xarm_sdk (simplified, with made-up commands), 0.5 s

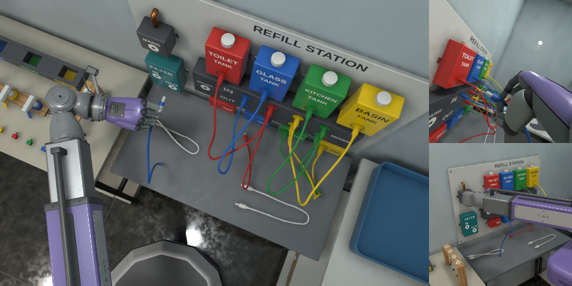R 645 33 1164, 28 -63 -73, -14 -78 61, 0, tips 18 36 105, 19 58 104, 7 32 70, -8 28 64, -17 31 56. Base. Camera 377 -174 2017, 25 6 -97, 23 -97 -1
arm.set_servo_cartesian([644.7, 32.8, 1163.6, 139.9, -17.4, 4.3])
arm.set_gripper_position(0)
arm.move_thumb(17.7, 36.4, 104.7)
arm.move_index(18.9, 57.9, 103.9)
arm.move_middle(6.9, 32.0, 70.1)
arm.move_ring(-7.9, 28.3, 64.4)
arm.move_little(-16.7, 30.8, 55.9)
base.move(0.0, 0.0, 0.0)

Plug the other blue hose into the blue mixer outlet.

arm.set_servo_cartesian([644.7, 32.8, 1163.9, 139.9, -17.4, 4.2])
arm.move_thumb(21.2, 62.7, 76.4)
arm.move_index(24.0, 35.4, 88.4)
arm.move_middle(6.8, 32.1, 70.7)
arm.move_ring(-8.2, 28.6, 63.6)
arm.move_little(-16.2, 30.8, 56.6)
